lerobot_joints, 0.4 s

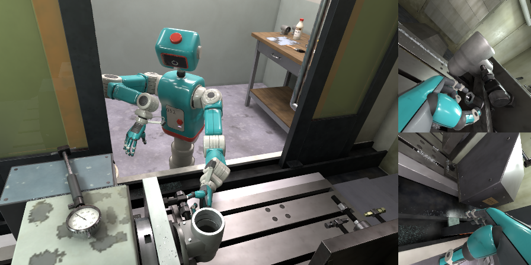R joints 111 16 -90 103 -112 88 -93, 374 23 979, 0 0 -100, 100 0 0, 63, tips 10 -8 81, 14 69 82, 3 70 83, -8 70 80, -19 69 68. L joints 68 26 6 50 43 -35 76, 572 323 1051, 84 -52 12, -53 -79 30, 17, tips 9 -12 81, 10 -50 83, 4 -28 48, -7 -27 43, -14 -26 39. Torso joints 306. Camera 952 508 1568, -75 -33 -57, -45 89 7
{"right_j1.pos": 110.8, "right_j2.pos": 16.4, "right_j3.pos": -90.4, "right_j4.pos": 103.2, "right_j5.pos": -112.5, "right_j6.pos": 88.4, "right_j7.pos": -92.9, "right_grip.pos": 100, "right_thumb_x.pos": 9.8, "right_thumb_y.pos": -7.6, "right_thumb_z.pos": 81.3, "right_index_x.pos": 13.9, "right_index_y.pos": 69.4, "right_index_z.pos": 82.1, "right_middle_x.pos": 2.6, "right_middle_y.pos": 69.8, "right_middle_z.pos": 82.7, "right_ring_x.pos": -8.3, "right_ring_y.pos": 70.1, "right_ring_z.pos": 80.3, "right_little_x.pos": -18.6, "right_little_y.pos": 68.6, "right_little_z.pos": 67.6, "left_j1.pos": 67.7, "left_j2.pos": 26.3, "left_j3.pos": 6.5, "left_j4.pos": 50.4, "left_j5.pos": 42.9, "left_j6.pos": -35.3, "left_j7.pos": 75.6, "left_grip.pos": 27, "left_thumb_x.pos": 9.5, "left_thumb_y.pos": -11.8, "left_thumb_z.pos": 81.5, "left_index_x.pos": 9.8, "left_index_y.pos": -49.9, "left_index_z.pos": 82.5, "left_middle_x.pos": 3.7, "left_middle_y.pos": -28.2, "left_middle_z.pos": 48.3, "left_ring_x.pos": -6.8, "left_ring_y.pos": -27.0, "left_ring_z.pos": 42.9, "left_little_x.pos": -14.3, "left_little_y.pos": -25.6, "left_little_z.pos": 39.0, "t1.pos": 306.5}

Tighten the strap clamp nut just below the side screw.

{"right_j1.pos": 110.9, "right_j2.pos": 16.3, "right_j3.pos": -90.4, "right_j4.pos": 103.2, "right_j5.pos": -112.5, "right_j6.pos": 88.5, "right_j7.pos": -92.9, "right_grip.pos": 100, "right_thumb_x.pos": 9.8, "right_thumb_y.pos": -7.6, "right_thumb_z.pos": 81.3, "right_index_x.pos": 13.9, "right_index_y.pos": 69.4, "right_index_z.pos": 82.1, "right_middle_x.pos": 2.6, "right_middle_y.pos": 69.8, "right_middle_z.pos": 82.7, "right_ring_x.pos": -8.3, "right_ring_y.pos": 70.0, "right_ring_z.pos": 80.3, "right_little_x.pos": -18.6, "right_little_y.pos": 68.6, "right_little_z.pos": 67.6, "left_j1.pos": 69.8, "left_j2.pos": 18.1, "left_j3.pos": 14.7, "left_j4.pos": 57.6, "left_j5.pos": 15.6, "left_j6.pos": -51.4, "left_j7.pos": 119.8, "left_grip.pos": 28, "left_thumb_x.pos": 9.6, "left_thumb_y.pos": -11.7, "left_thumb_z.pos": 81.5, "left_index_x.pos": 9.6, "left_index_y.pos": -49.7, "left_index_z.pos": 82.5, "left_middle_x.pos": 3.7, "left_middle_y.pos": -29.2, "left_middle_z.pos": 49.2, "left_ring_x.pos": -6.9, "left_ring_y.pos": -27.0, "left_ring_z.pos": 42.1, "left_little_x.pos": -13.9, "left_little_y.pos": -25.8, "left_little_z.pos": 38.8, "t1.pos": 306.5}
